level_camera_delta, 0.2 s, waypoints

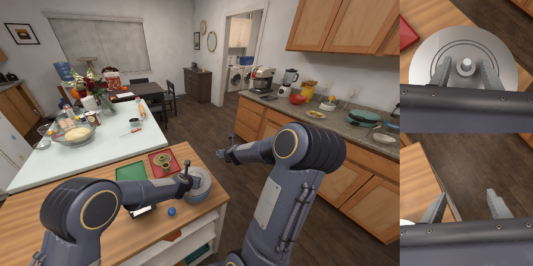R 140 541 600, -7 64 76, 100 0 9, 66. L -32 612 484, 23 66 72, 95 0 -30, 48. Base. Camera 730, 0 56 83, 100 0 0

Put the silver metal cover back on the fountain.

R500500500 L500500500500500500508 B500500500
